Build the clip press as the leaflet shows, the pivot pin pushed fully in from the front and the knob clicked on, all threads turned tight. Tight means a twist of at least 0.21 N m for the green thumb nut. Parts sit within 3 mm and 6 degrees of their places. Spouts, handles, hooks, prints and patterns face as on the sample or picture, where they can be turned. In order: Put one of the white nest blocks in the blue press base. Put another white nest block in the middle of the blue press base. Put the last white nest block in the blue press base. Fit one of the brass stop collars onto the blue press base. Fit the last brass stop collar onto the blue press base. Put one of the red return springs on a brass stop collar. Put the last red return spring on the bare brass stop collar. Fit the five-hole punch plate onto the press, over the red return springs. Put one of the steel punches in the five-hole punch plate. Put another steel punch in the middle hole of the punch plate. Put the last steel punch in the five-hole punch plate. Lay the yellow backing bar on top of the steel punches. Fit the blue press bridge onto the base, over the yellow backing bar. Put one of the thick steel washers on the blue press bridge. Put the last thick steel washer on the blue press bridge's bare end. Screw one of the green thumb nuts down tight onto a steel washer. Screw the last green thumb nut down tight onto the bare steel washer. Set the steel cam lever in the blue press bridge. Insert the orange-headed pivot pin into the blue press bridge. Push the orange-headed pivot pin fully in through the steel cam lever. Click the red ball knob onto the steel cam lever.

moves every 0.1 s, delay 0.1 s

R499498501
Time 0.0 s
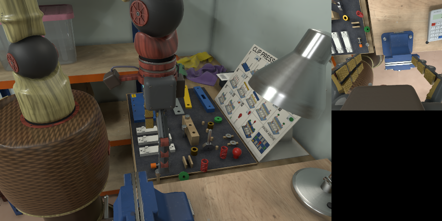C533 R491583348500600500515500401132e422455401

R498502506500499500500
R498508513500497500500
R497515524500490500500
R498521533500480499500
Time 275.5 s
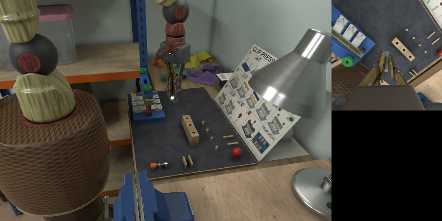C533 R501601446501600500587499450012e430457426

R465484540501471501500
R465484540501471501500
R465484541501471501500
R466485541501472501500
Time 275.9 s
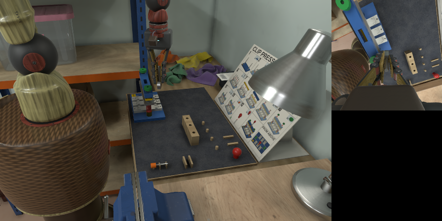C533 R485594465501600500600499494012e416454428

R468488538501478500500
R472493533501484501500
R480501521501491501500
R490507511
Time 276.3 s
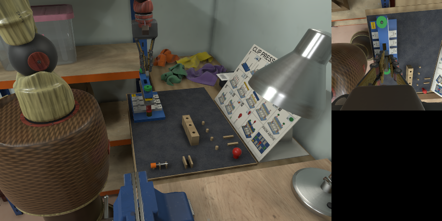C533 R475591477501600500598499517012e412453429

R497507503
hold
hold
hold
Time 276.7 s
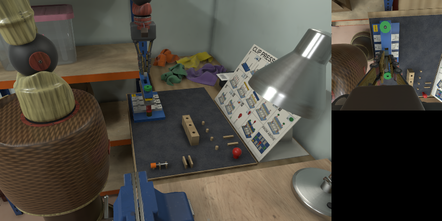C533 R474594479500600500598500518012e413453430

hold
hold
hold
R499498498
hold
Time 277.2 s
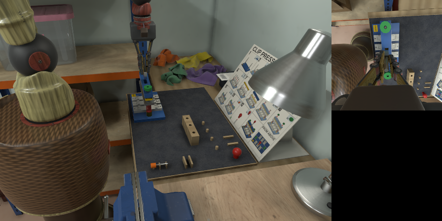C533 R474594479500600500598500518012e413453430

hold
hold
R499500499
R499502499
R500503499500500501500
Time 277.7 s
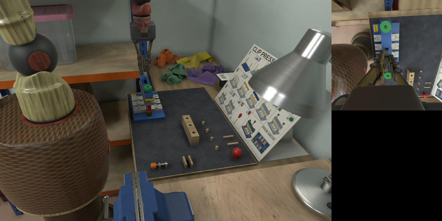C533 R473594479500600500598500518012e413453430

R499504499
R499504499
R499504498
R499504498
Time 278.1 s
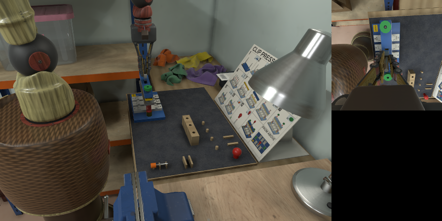C533 R474596479499600500598501518012e415454432

R499504499
R499504499
R499504499
R499504499
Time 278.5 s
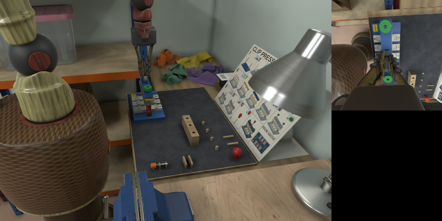C533 R474599479499600500598501518012e416455433

R499503499
R499503499
R499504499
R499504499
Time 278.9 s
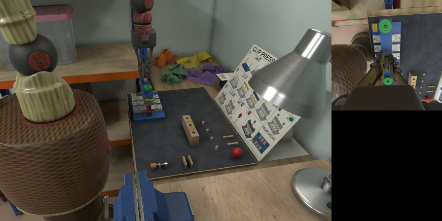C533 R473601479499600500598501518012e417455434

R499504499
R499504499
R499505499
R499503499
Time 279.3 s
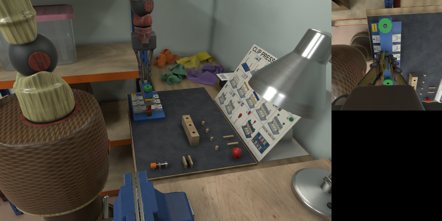C533 R473604479499600500598501518012e419456435

R499498499
hold
hold
hold
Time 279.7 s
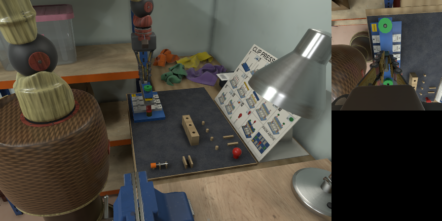C533 R473604479499600500598501518012e419456435

hold
hold
R499499499500500500512
hold
R499498499
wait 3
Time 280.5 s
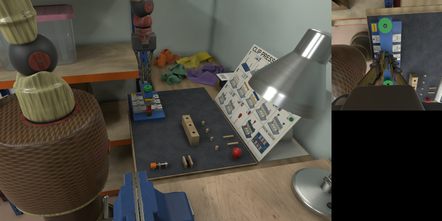C533 R473604479499600500598501518013e419456435

hold
hold
hold
hold
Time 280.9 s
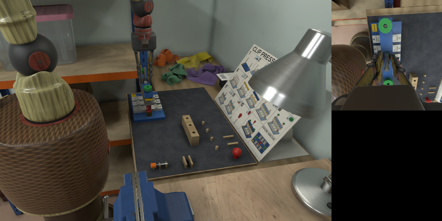C533 R473604479499600500598501518024e419456435

R499489498500500500506
R500478494
R501472481500501499500
R501475466500505500500
R502484454500514500500
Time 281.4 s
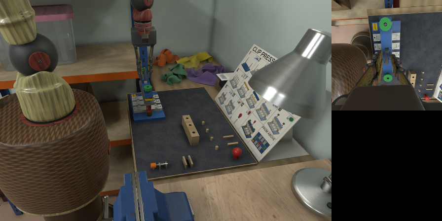C533 R474597476500600500598500518024e414454431

R504494447500522500500
R505504443499528500500
R505508443499530500500
R504510443499531500500
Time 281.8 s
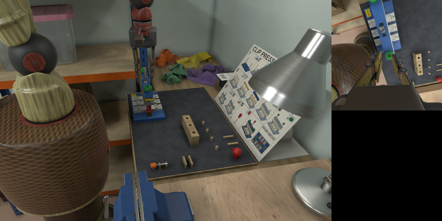C533 R476594453499600501599501486030e407452422

R503510443498532500500
R503511442498532500500
R504511443498532500500
R504511443498531499500
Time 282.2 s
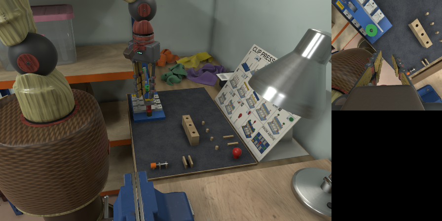C533 R478599431499600502584501445030e408453420

R504512443498531499500
R503515443499531500500
R504518445499532500500
R504523447498531500500
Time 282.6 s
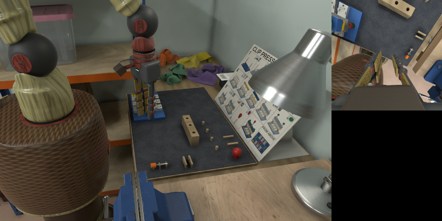C533 R480604411500600502557501418030e413454417

R504528451498528500500
R503535459498520500500
R502540468498511500500
R501536481
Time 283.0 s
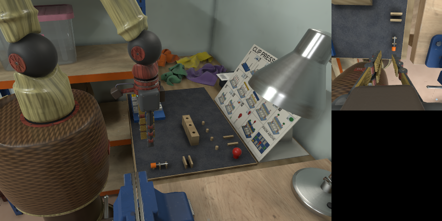C533 R482615392500600501523502403030e426459409

R500526491499501499500
R499513498
R498504500
hold
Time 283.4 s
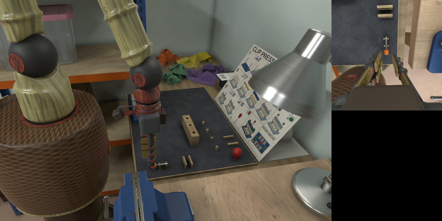C533 R483626386500600501519501402030e436465404

hold
R500499500
hold
hold
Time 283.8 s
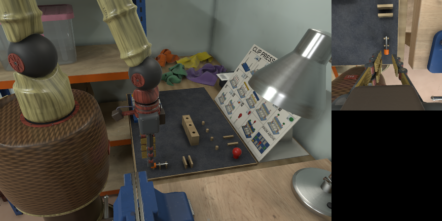C533 R482627386500600500519500402030e436465404

R499499501
hold
hold
hold
R499509500500501500500
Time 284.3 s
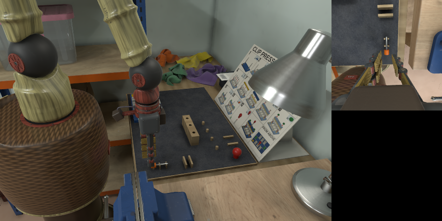C533 R482627387500600500519500402030e436465404

R499518500
R498521500500501500500
R500515499
R498508500
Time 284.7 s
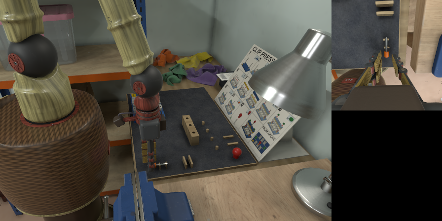C533 R483633386500600500518500402030e441468402

hold
hold
R499498501500500500478
hold
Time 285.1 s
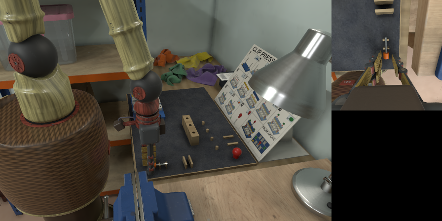C533 R482635386500600500518500402030e443470401

hold
hold
hold
hold
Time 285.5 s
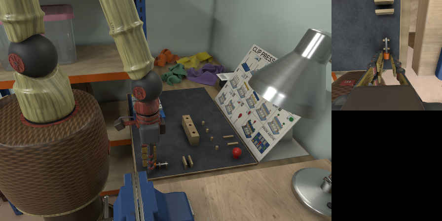C533 R482635387500600500518500402015e443470401

hold
hold
hold
hold
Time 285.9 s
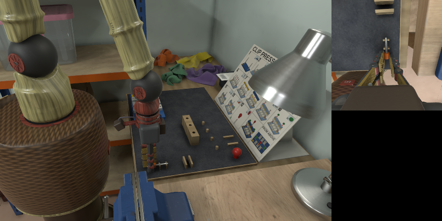C533 R482635387500600500518500402014e443470401

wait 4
R498498500
hold
hold
hold
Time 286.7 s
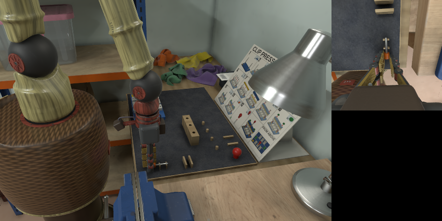C533 R482635386500600500518500402014e443470401

R499487501
R498476504
R494465516
R488464530
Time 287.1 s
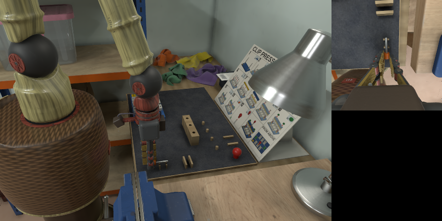C533 R482631387501600500518500402014e439467403

R485467543
R483473550
R482477552
R482479553
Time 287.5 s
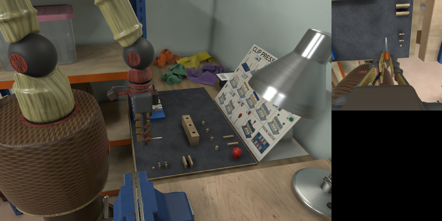C533 R476617405501600499518499402014e420457416

R482479553
R482479553
R482479553
R481480553
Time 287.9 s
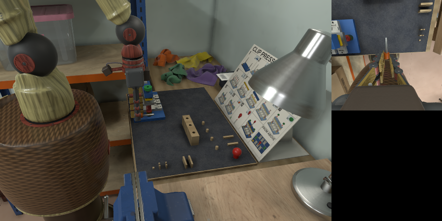C533 R469608426501600499518499402014e406454420

R482479553
R482479552
R482479552
R481481552502499501500
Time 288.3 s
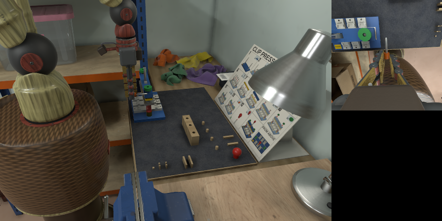C533 R462600447501600499518499402014e398452418

R481486553
R482495552
R486512543
R490528531
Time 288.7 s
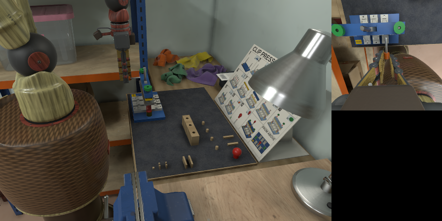C533 R455596466501600499519499402014e399452419

R494532516
R497526507
R498514500
hold
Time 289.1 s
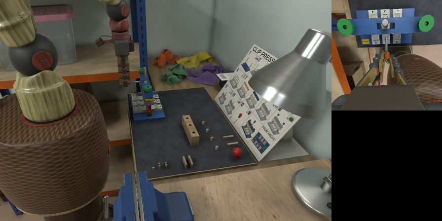C533 R453608475500600500519500402014e409455430

hold
hold
hold
R502499500
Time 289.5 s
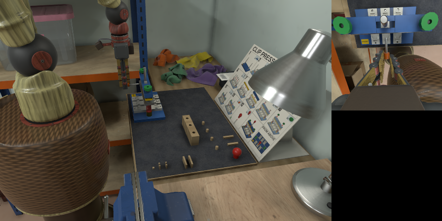C533 R452609475500600500519500402014e409455430

R504499500
R505499500
R504499499
R504498499
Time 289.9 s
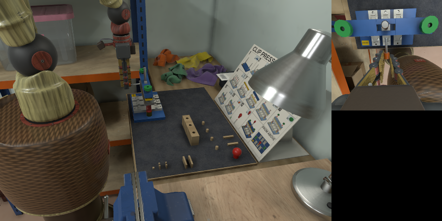C533 R454609475500600500519500402014e410455431

R505498500
R505498500
R505499500
R506498501500500499500
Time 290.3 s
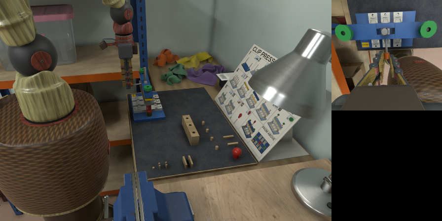C533 R456609475500600500519500402014e412455432

R507498501
R508498501
R509498501
R509498501
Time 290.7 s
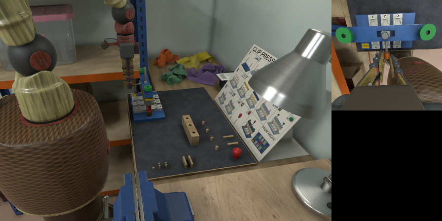C533 R457609476500600500519500402014e413456432

R509498502
R509498502
R509498501
R509498501
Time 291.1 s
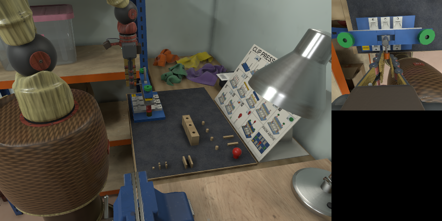C533 R460609476500600500519500402014e414456433

R509498501
R509498502
R509498502
R507498501
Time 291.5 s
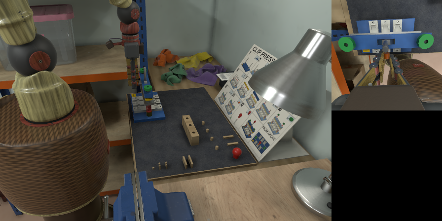C533 R462609476500600500519500402014e416456434

hold
hold
hold
R501498500500500499516
R499499500
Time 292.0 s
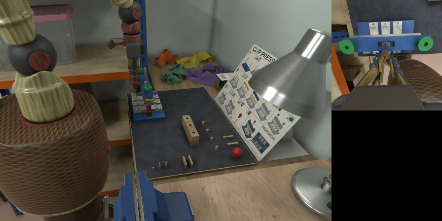C533 R463609477500600500519500402014e416456434

hold
hold
hold
hold
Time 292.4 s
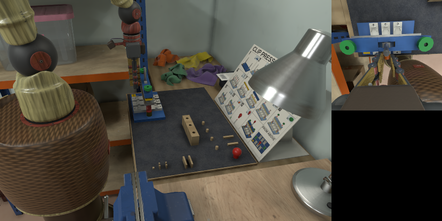C533 R463609477500600500519500402025e416456434

hold
hold
R499498499
hold
hold
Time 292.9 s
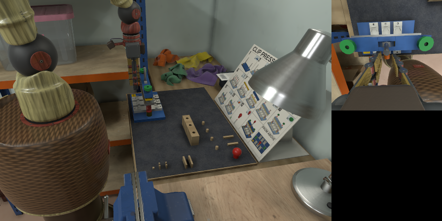C533 R463609477500600500519500402030e416456434

hold
hold
R499498498
R499498497
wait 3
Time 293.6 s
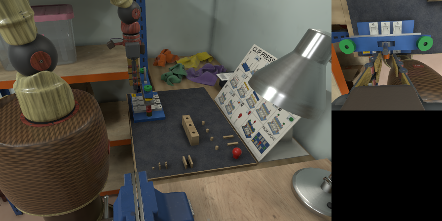C533 R463609477500600500519500402030e415456434

R499488499500500500540
R500479499500500500540
R505475500501500500540
R511481500500500500540
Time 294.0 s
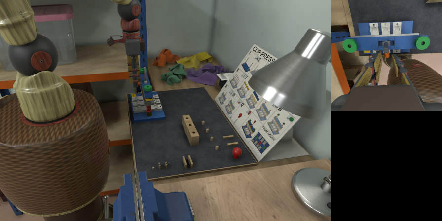C533 R463604477500600500519500402030e412454431

R518489503500500500540
R519496503500502500537
R513499502500513500500
R504498499500525500500
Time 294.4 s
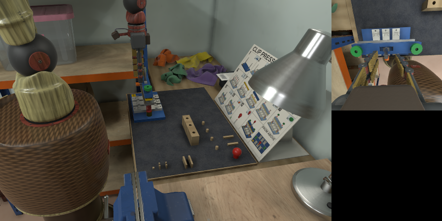C533 R469600478500600500518500402054e414454432

R499498498500539500500
R498498498500548499500
R499499499500552499500
R499499500500552500500
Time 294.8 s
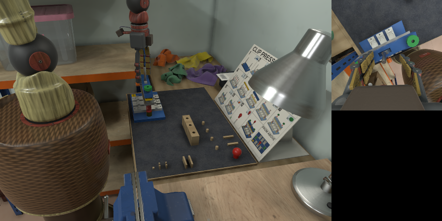C533 R470600478500600500460500408075e415455432

R499499499501552500500
R499498499500551500500
R499498499500545500500
R499500499500535499500
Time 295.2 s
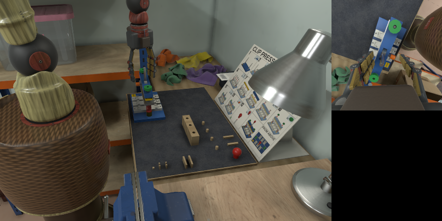C533 R471600478500600500409500458075e415455432

R499508499500520499500
R499515499
R500518499
R500515499501500500500
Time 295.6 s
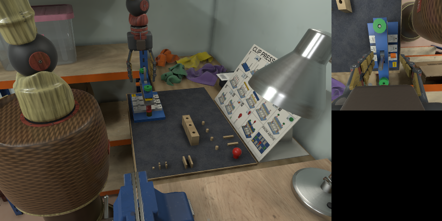C533 R470604478500600499402500481075e417456434

R499507498
R498501498
hold
hold
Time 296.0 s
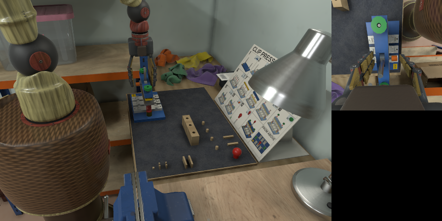C533 R471608478500600500402500481075e419457436

R500499499500500500478
R501499499500500500463
R501499499
R502498499
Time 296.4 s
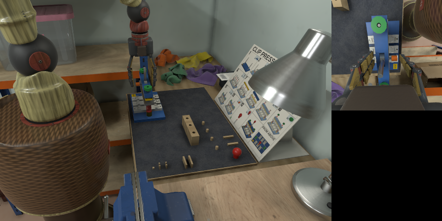C533 R471608478500600500402500481075e420457436

R501498499
hold
hold
hold
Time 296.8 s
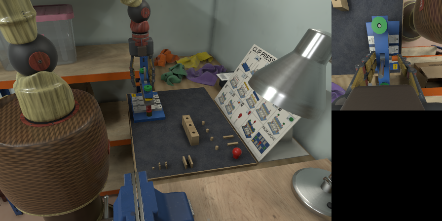C533 R471608478500600500402500481057e420457436

hold
hold
hold
hold
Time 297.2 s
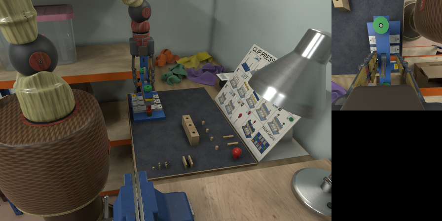C533 R472608478500600500402500482049e420457436

hold
hold
hold
R499498499500500500500
hold
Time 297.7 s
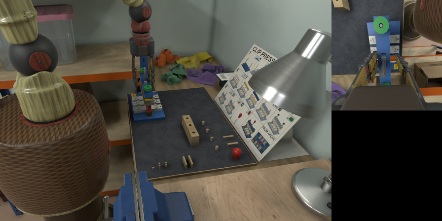C533 R472608478500600500402500482049e420457436

hold
hold
hold
R499498499500500500500
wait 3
R499499499500500500513
R499499499500500499500
R498499499
hold
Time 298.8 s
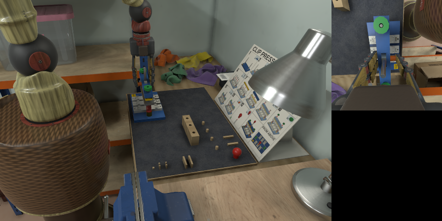C533 R472608478499600500402499482049e421457437

hold
hold
hold
hold
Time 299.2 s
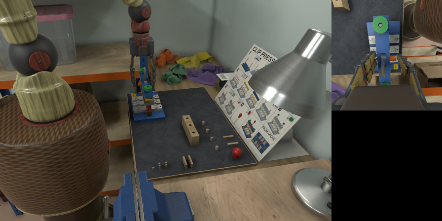C533 R472608478500600500402500482062e420457437

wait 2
R499488499
R500477498
R504466494
R510465487500499500482
